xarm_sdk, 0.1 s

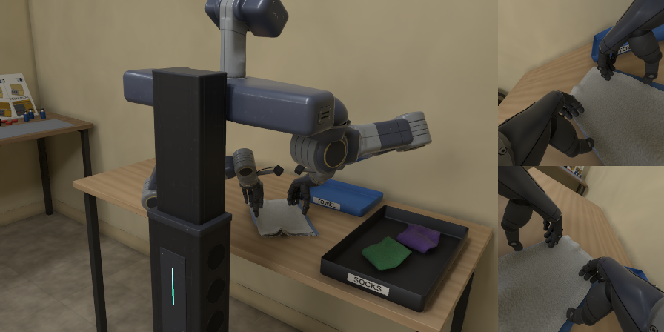R 467 41 45, -8 7 -99, 44 90 2, 65, tips 15 7 124, 21 87 125, 4 86 125, -13 87 122, -28 89 109. L 364 139 43, 7 -7 -100, -88 -47 -3, 51, tips 15 -14 125, 21 -80 125, 4 -80 126, -12 -81 121, -27 -83 110. Base. Camera -788 -641 661, 77 55 -32, 59 -81 3
right.set_servo_cartesian([466.6, 41.3, 45.0, 178.6, -5.8, 154.1])
right.set_gripper_position(574)
right.move_thumb(15.2, 6.9, 124.2)
right.move_index(21.3, 87.0, 125.4)
right.move_middle(4.4, 86.3, 125.4)
right.move_ring(-12.6, 86.9, 121.9)
right.move_little(-27.6, 89.5, 109.1)
left.set_servo_cartesian([363.9, 139.3, 43.4, -178.5, -5.5, -61.9])
left.set_gripper_position(456)
left.move_thumb(15.1, -13.6, 124.5)
left.move_index(21.5, -80.1, 125.5)
left.move_middle(3.9, -80.1, 125.6)
left.move_ring(-12.4, -80.8, 121.3)
left.move_little(-27.4, -83.0, 109.7)
base.move(0.0, 0.0, 0.0)

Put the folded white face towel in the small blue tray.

right.set_servo_cartesian([461.7, 37.8, 26.6, 178.1, -5.1, 153.2])
right.set_gripper_position(575)
right.move_index(21.3, 87.2, 125.4)
right.move_middle(4.4, 86.5, 125.4)
right.move_ring(-12.6, 87.1, 121.9)
right.move_little(-27.5, 89.5, 109.3)
left.set_servo_cartesian([365.2, 134.3, 25.5, -178.2, -5.2, -62.7])
left.set_gripper_position(457)
left.move_thumb(15.2, -13.3, 124.6)
left.move_index(21.5, -80.3, 125.5)
left.move_middle(4.0, -79.5, 125.6)
left.move_ring(-12.4, -81.0, 121.3)
left.move_little(-27.3, -83.2, 109.6)
